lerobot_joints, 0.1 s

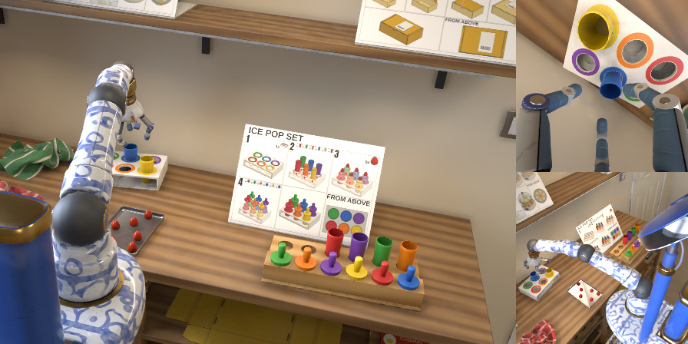R joints -15 62 9 42 -14 60 -77, 745 198 143, 31 2 -95, -17 99 -4, 68, tips 0 -42 147, 37 22 146, -36 21 146. Torso joints 582. Base. Camera -799 -525 957, 86 17 -48, 23 -97 8
{"j1.pos": -14.7, "j2.pos": 61.8, "j3.pos": 8.6, "j4.pos": 41.5, "j5.pos": -14.1, "j6.pos": 59.7, "j7.pos": -77.0, "grip.pos": 48, "thumb_x.pos": 0.0, "thumb_y.pos": -42.0, "thumb_z.pos": 146.7, "index_x.pos": 36.9, "index_y.pos": 21.6, "index_z.pos": 146.2, "middle_x.pos": -36.1, "middle_y.pos": 21.0, "middle_z.pos": 146.3, "t1.pos": 582.2, "forward.pos": 0.0, "left.pos": 0.0, "turn_left.pos": 0.0}

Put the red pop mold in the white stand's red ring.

{"j1.pos": -10.8, "j2.pos": 54.0, "j3.pos": 8.9, "j4.pos": 51.4, "j5.pos": -13.3, "j6.pos": 58.3, "j7.pos": -77.6, "grip.pos": 48, "thumb_x.pos": 0.0, "thumb_y.pos": -42.1, "thumb_z.pos": 146.7, "index_x.pos": 37.0, "index_y.pos": 21.7, "index_z.pos": 146.2, "middle_x.pos": -37.0, "middle_y.pos": 21.4, "middle_z.pos": 146.2, "t1.pos": 582.1, "forward.pos": 0.1, "left.pos": 0.1, "turn_left.pos": 0.0}
